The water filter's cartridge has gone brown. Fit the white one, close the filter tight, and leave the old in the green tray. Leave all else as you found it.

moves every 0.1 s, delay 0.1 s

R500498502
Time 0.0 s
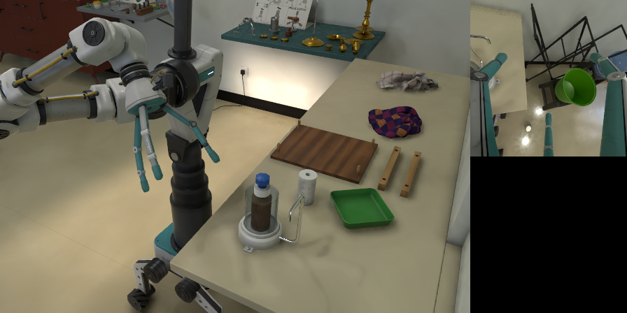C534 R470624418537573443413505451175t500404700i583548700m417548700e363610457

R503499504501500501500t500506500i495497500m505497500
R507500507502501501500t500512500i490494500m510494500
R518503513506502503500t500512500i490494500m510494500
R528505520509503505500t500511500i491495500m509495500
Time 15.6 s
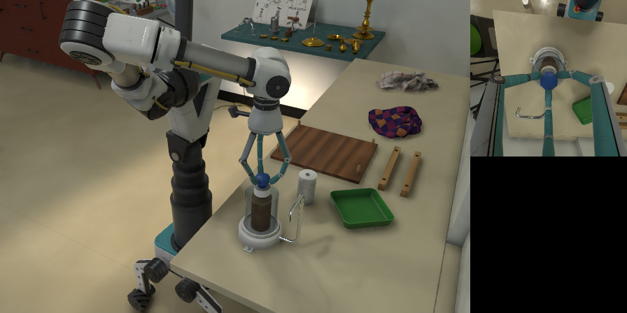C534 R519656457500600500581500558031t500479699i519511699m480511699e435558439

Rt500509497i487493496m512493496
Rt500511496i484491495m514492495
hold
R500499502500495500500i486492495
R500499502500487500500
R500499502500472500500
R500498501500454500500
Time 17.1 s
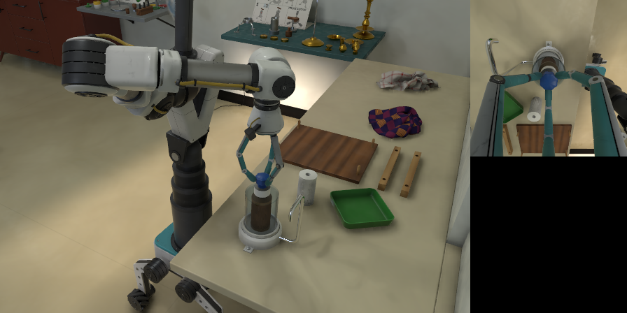C534 R519656456500600500432500573031t500479699i519511699m481511699e436572428

R499499502500428500500e500519489
R500498502500428499500t500511497i486491495m515493495
R499498502500429500500t500512497i485490495m516492495
R499498502500429500500t500514496i483489494m518491494e500517491
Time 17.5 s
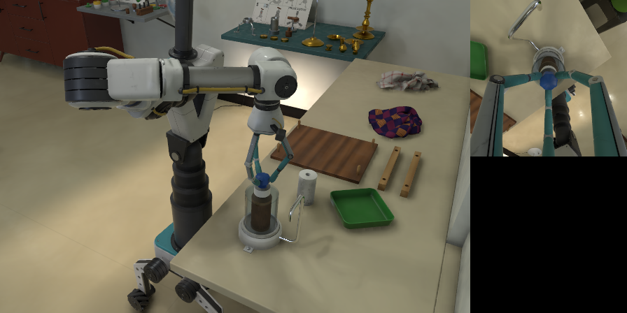C534 R519655457500600500400500499031t500479699i519510699m481511699e436577425

R499498502499428500500
R500499502500428500500t500516496i481489493m520490493
R499499501500428500500e499515493
R499499501500428500500
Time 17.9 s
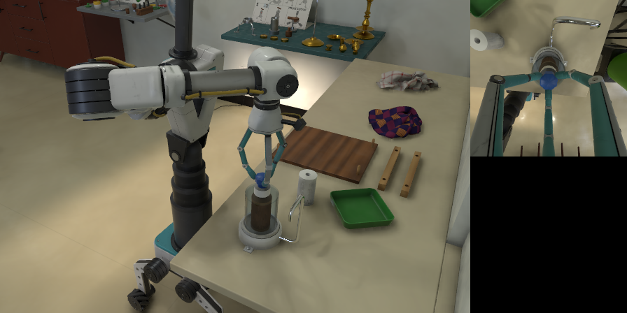C534 R519655457500600500426500432030t500479699i519510699m481511699e437580423

R499499501500428500500t500515495i481488493
R499498501500428500500e499515493
R499499501500429500500
R500499501500429500500
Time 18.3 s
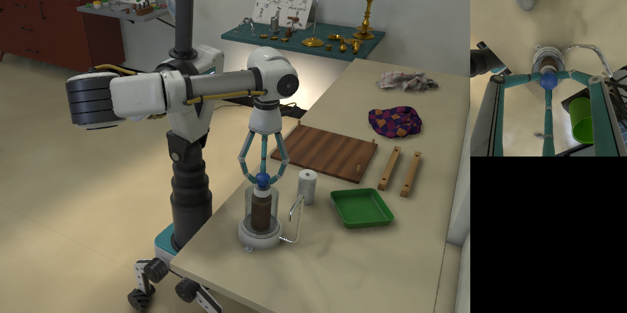C534 R519655457500600500511500401030t500479699i519510699m481511699e438585421

R500498501500428500500e501513495
R500498501500428500500
R500499501500440500500
R500499501500463500500
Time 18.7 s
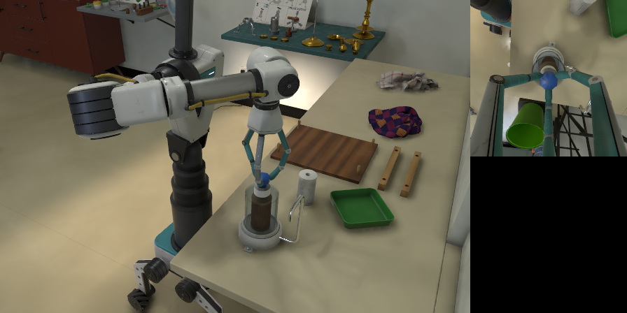C534 R519655457500600500579500439030t500479699i519510699m481511699e438588420

Ri480489493m518489493
hold
hold
hold
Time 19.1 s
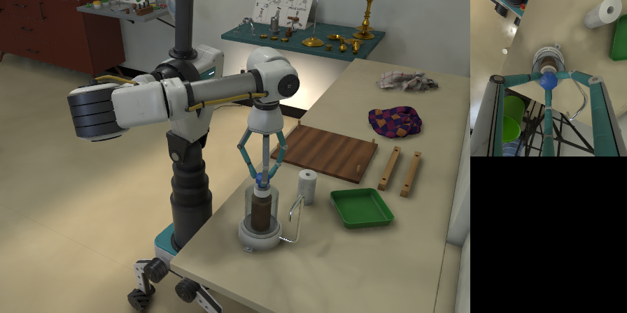C534 R519655457500600500587500451030t500479699i519510699m481510699e438588420

Rt500511497i485491495m514492495
R500498501500502500500t500504499i495497499m505497499
R500498501500506500500t500499500i501500500m499500500
R499499502500513500500t500499500i501501500m499501500
R499499502500530500500t500499500i501501500m498501500e498499501
R499499502500547500500t500498500i501502500m498501500
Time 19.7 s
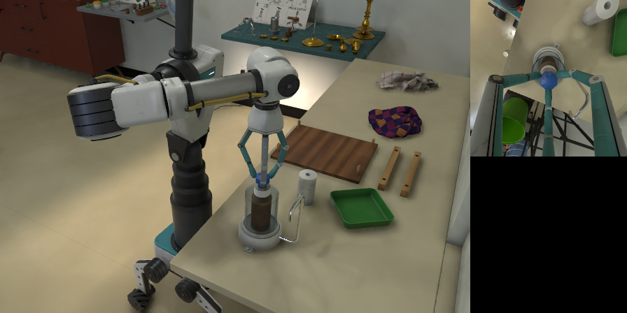C534 R519655457500600500582500443034t500477699i521510699m480511699e438588420

R500499502500560500500t500497500i502502500m497501500e497496502
R500499502500565500500m498501500
R500499502500567500500i502502500m498501500e497496502
R500499501500567500500t500499500m499501500
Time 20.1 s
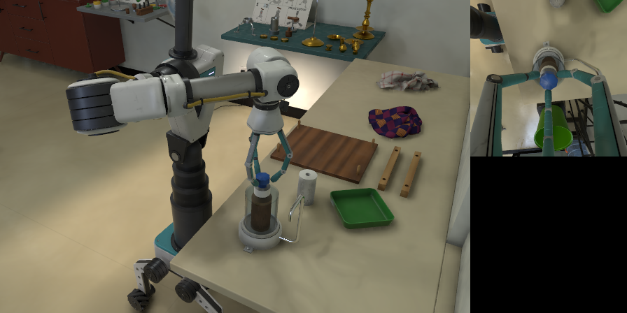C534 R519655457500600500519500402040t500474699i523513699m477513699e438585421

R500499501500567500500m499501500
R500498501499566500500t500499500e496492504
R500498502499567500500
R499499502500567500500t500499501
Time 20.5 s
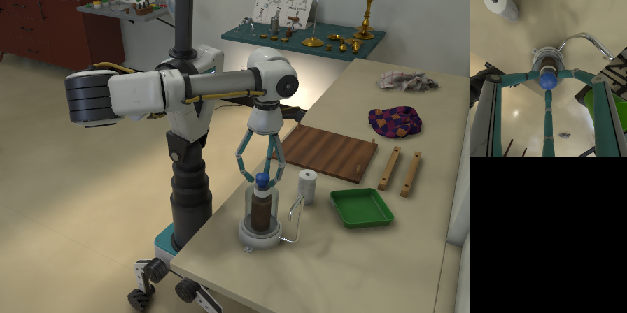C534 R519655456500600500445500416043t500473699i524514699m476514699e437582423

R499499502500567500500e495492504
R499499502500566500500
R500499502500566500500e497492504
R500499502500567500500
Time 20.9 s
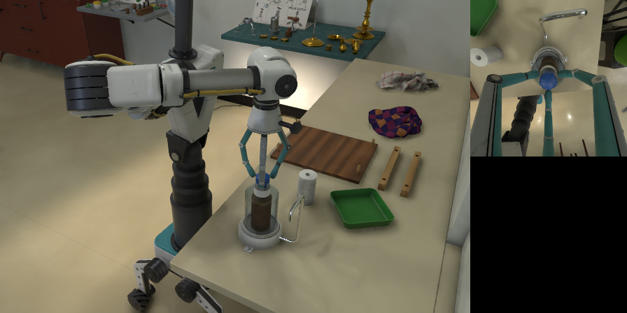C534 R519655457500600500402500479043t500472700i524514699m476514699e436578424

R500499502500567500500e496491505
R499499501499567500500
R500499501499567500500e497490506
R500498501500567500500
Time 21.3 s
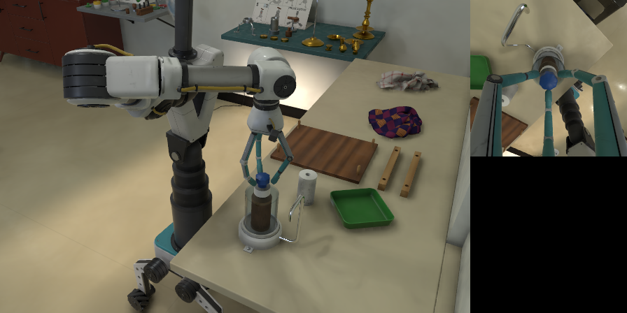C534 R519655456500600500415500553043t500472700i524514699m476514699e436573427

R500498502500567500500
R500498501500567500500e497487509
R500499502500566500500
R500499502500566500500
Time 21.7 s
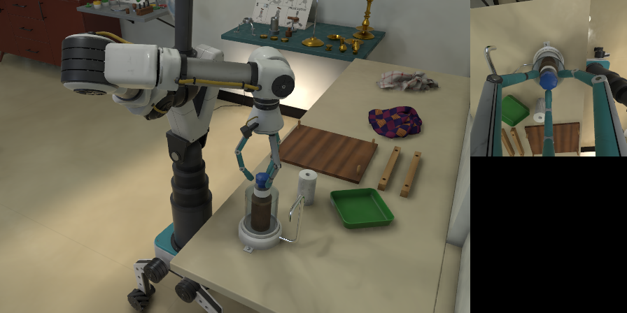C534 R519655457500600500477500597043t500472700i524514699m476514699e435568430

R500499501500567500500e497485511
R500498502500567500500
R500499502500567500500
R499499501500563500500e499483514
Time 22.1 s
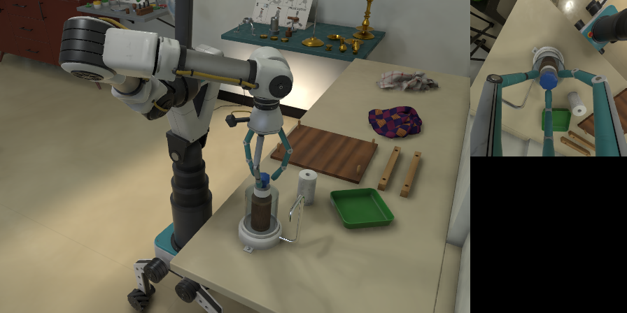C534 R519655457500600500552500585043t500472700i524514699m476514699e435562435

R499498501500545500500
R500498501500524500500
hold
hold
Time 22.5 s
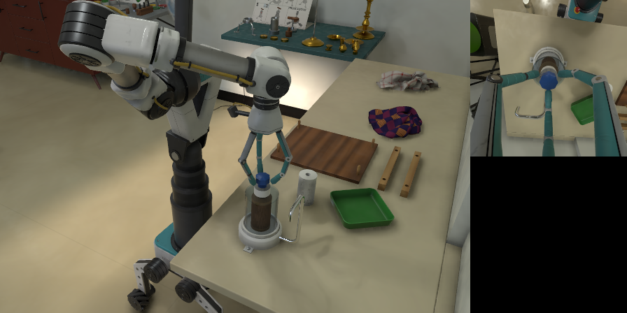C534 R519655457500600500581500559043t500472700i524514699m476514699e435558438

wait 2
Rt500506500i496498500m504498500
hold
Rt500506500i496498500m504498500
Rt500506500i496497500m504498500
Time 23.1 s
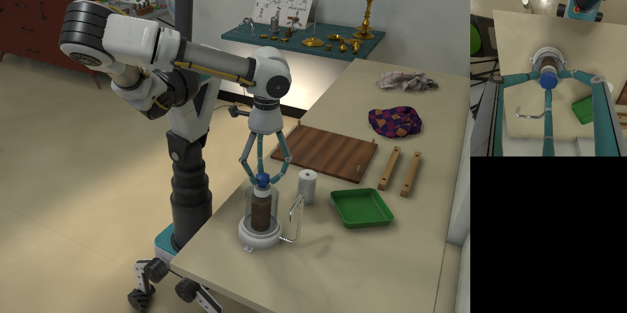C534 R519655457500600500581500559034t500477700i521512699m479512699e435558438

Rt500501499i496497500m504498500
Rt500504499i497498499m503498499
Rt500510496i489494496m511494496
Rt500517495i482490493m518490493
R500499502499496500500t500519494i479488492m521488492
R500499502499488500500
R500499502500472500500t500517495
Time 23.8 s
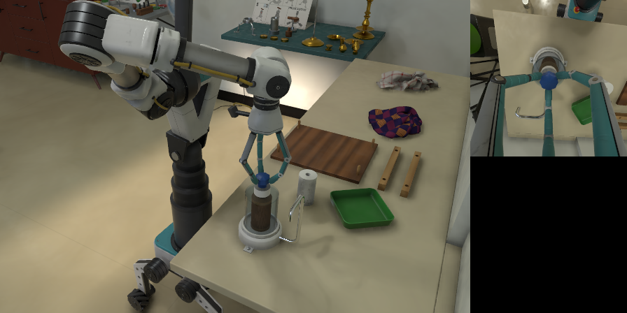C534 R519655457500600500580500560030t500480699i519511699m481511699e435558438

R500499502500454500500e497520484
R500499501500439500500
R500499502500432500500
R500498502500429500500e499525482
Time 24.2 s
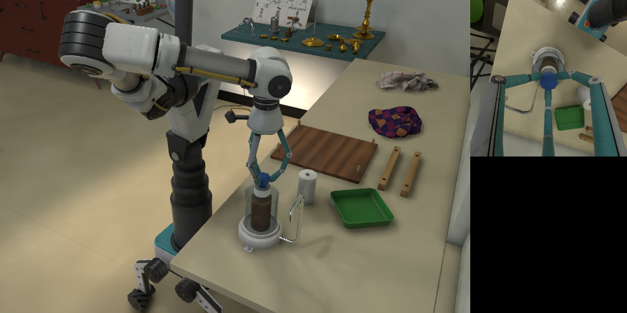C534 R519655456500600500538500592030t500479699i518511699m480510699e435564433

R500498502500429500500
R500499502500428500500
R500499502500428500500i481487493m522490493e500520487
R500499502500428500500
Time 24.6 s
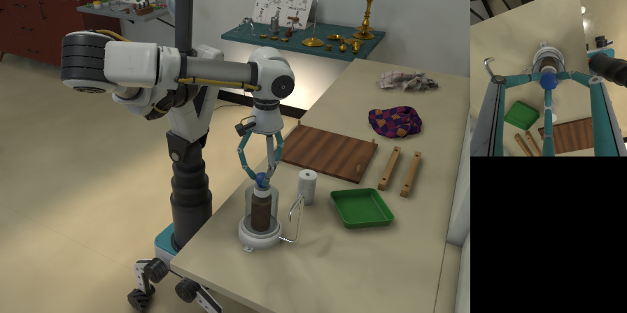C534 R519655456500600500458500591030t500479699i518511699m480510699e436570429

R499499502500428500500e499520488
R499499502500428500500
R499499502500428500500e499519489
R499499502500429500500
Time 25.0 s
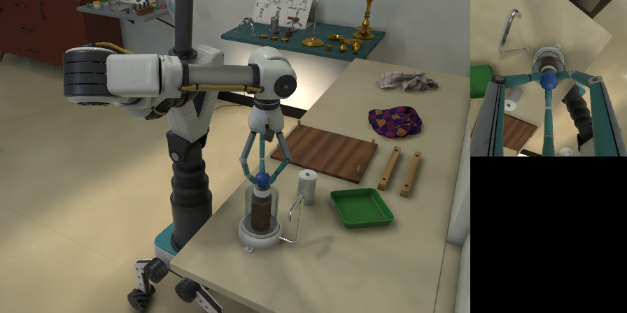C534 R519655456500600500408500539030t500479699i519511699m481511699e436575426

R499499502500429500500
R499498501500428500500e499516492
R499499501500428500500
R499499501500428500500e499517492
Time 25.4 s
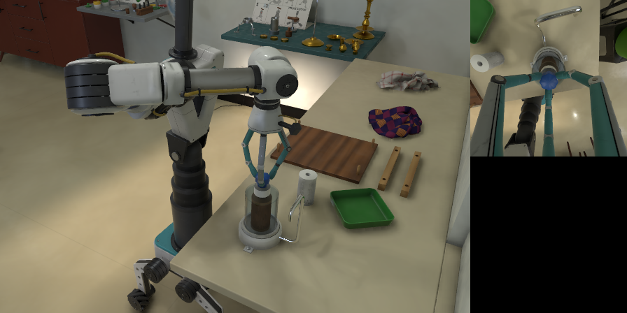C534 R519655457500600500414500449030t500479699i519511699m481511699e437580423

R499499501500428500500
R499499501500428500500e500515493
R499498501500428500500i479488492m520489492
R500499501500429500500
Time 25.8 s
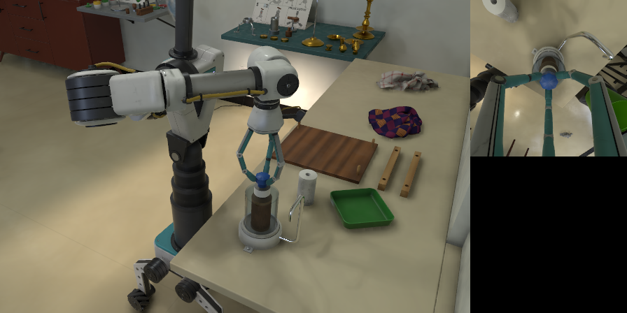C534 R519655457500600500480500402030t500479699i519510699m481511699e438584421

R500499501500429500500e499513494
R500499501500428500500
R500499501500428500500e501515494
R500498501500440500500
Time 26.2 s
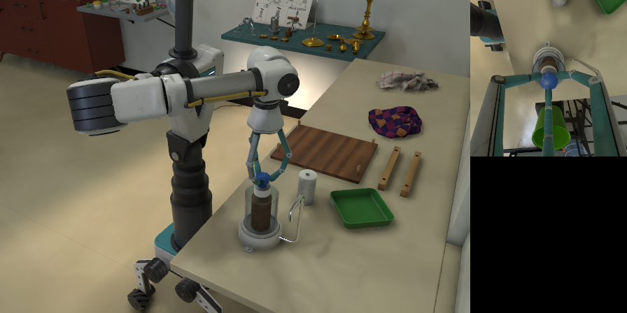C534 R519655457500600500550500413030t500479699i519511699m481511699e438587420

R500499501500463500500
hold
hold
hold
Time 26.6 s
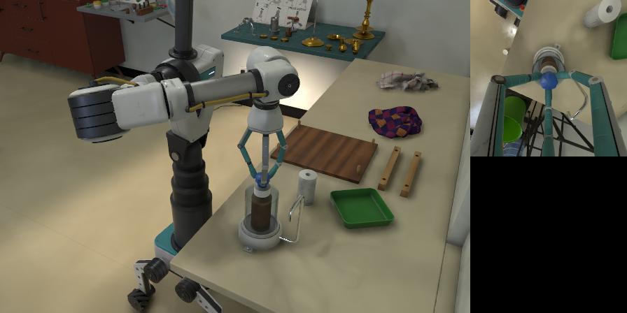C534 R519655457500600500587500451030t500479699i519511699m481511699e439589419

hold
Rt500512497i484491495m516492495
R500499501500502500500t500504499i495497499m505497499
R500499501500506500500t500499500i501500500m499500500
R500499501500513500500t500499500i501501500m499501500
R500499502500530500500t500499500i501501500m498501500
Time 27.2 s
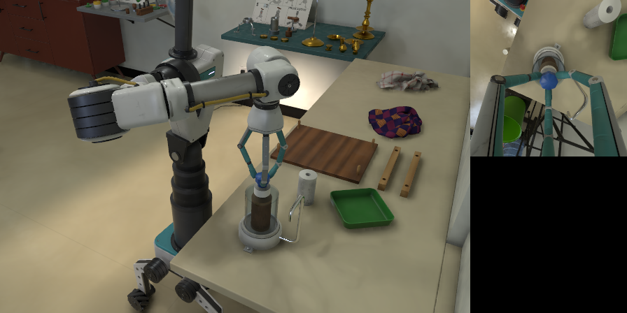C534 R519655457500600500586500449032t500478699i520511700m480511699e439589419

R500499502500547500500t500498500i501502500m498501500e498497502
R500499502499560500500t500495500i503503500m497502500
R500499502499565500500t500495500
R499499502500566500500t500497500m498501500e495494503
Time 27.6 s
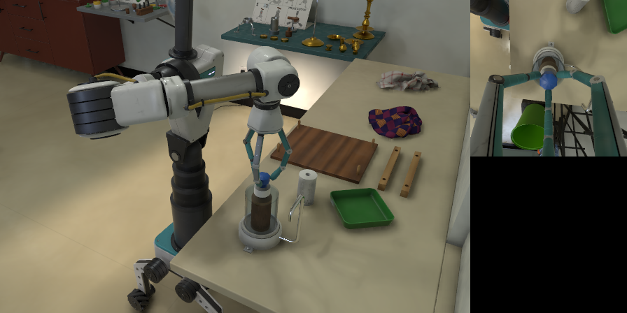C534 R519655456500600500547500412040t500473700i523513700m477513699e438586421

R499498502500567500500m499501500
R499498501500567500500e495496502
R500498501500567500500
R500499502500567500500
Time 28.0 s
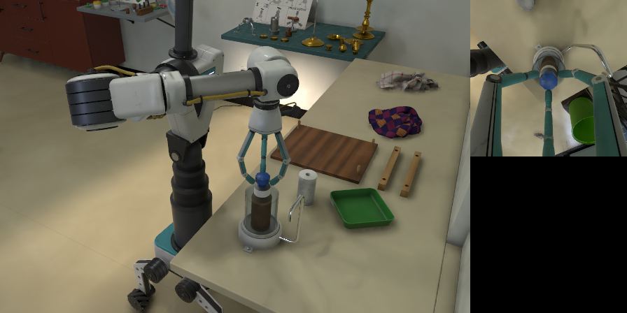C534 R519655456500600500471500404043t500472700i524514700m476514699e437583422

R500499502500567500500e495492504
R500499502499567500500
R500499501499567500500e496492504
R500499501499566500500
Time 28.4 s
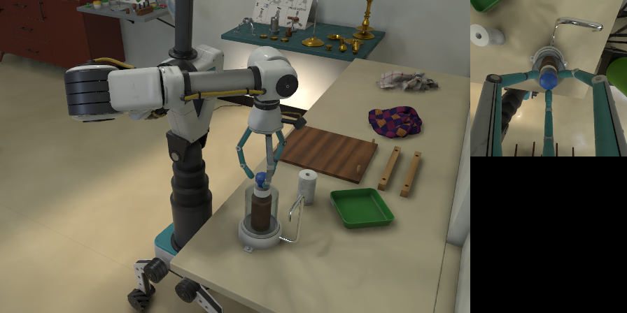C534 R519655457500600500412500452044t500472700i524514700m476514699e437579424

R499499502500566500500
R499499502500567500500e495491505
R500499502500567500500
R500499502500567500500e496491506
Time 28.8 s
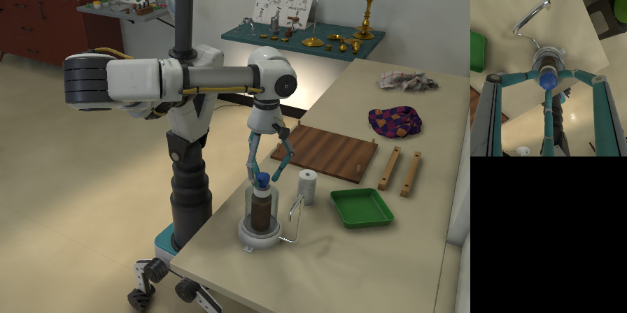C534 R519655457500600500404500527044t500472700i524514700m476514699e436575426

R500498501499567500500
R499498501499567500500e496489507
R500498501499567500500
R500499502500566500500
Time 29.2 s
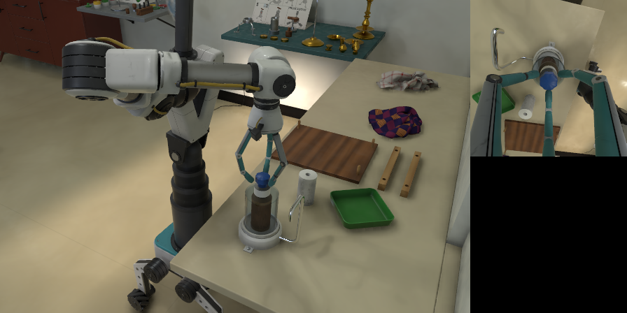C534 R519655456500600500450500587044t500472700i524514700m476514699e435570429

R500500502500566500500e497486510
R500499502500567500500
R500499502500567500500
R500498501500567500500e497483513
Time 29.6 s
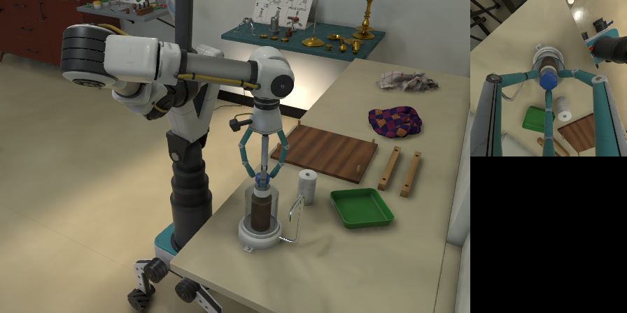C534 R519655457500600500525500597044t500472700i524514700m476514699e435564434

R500498501500563500500
R500498501500545500500
R499499501500524500500
hold
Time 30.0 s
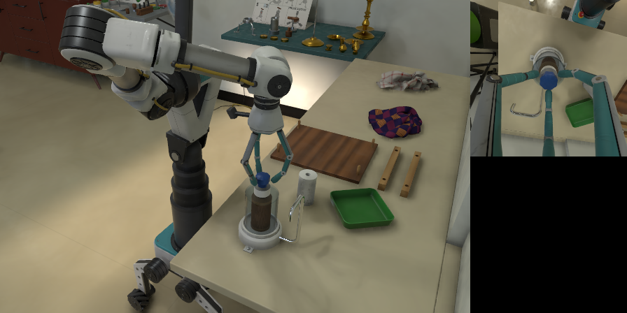C534 R519655457500600500579500561044t500472700i524514700m476514699e435558438

hold
hold
R500499501499500500500
hold
